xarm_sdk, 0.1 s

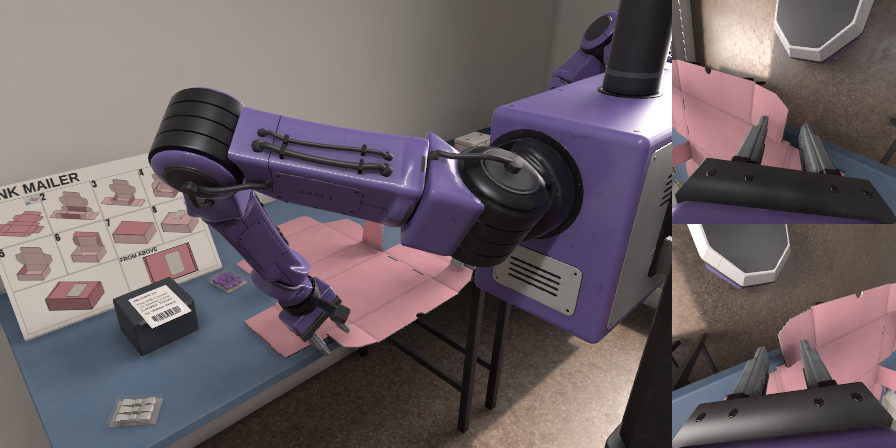R 388 -184 27, 0 47 -88, 0 88 47, 44. L 390 201 27, 0 -47 -88, 1 88 -47, 44. Base. Camera -206 669 650, 69 -56 -46, -64 -76 -3
right.set_servo_cartesian([387.6, -183.9, 27.4, 151.9, 0.0, 179.7])
right.set_gripper_position(399)
left.set_servo_cartesian([389.6, 201.5, 27.3, -152.1, 0.1, 179.6])
left.set_gripper_position(398)
base.move(0.0, 0.0, 0.0)

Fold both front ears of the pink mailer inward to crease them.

right.set_servo_cartesian([388.3, -179.6, 27.6, 151.1, 0.0, 179.7])
left.set_servo_cartesian([389.7, 196.5, 27.6, -151.1, 0.2, 179.7])
base.move(0.1, 0.0, 0.0)
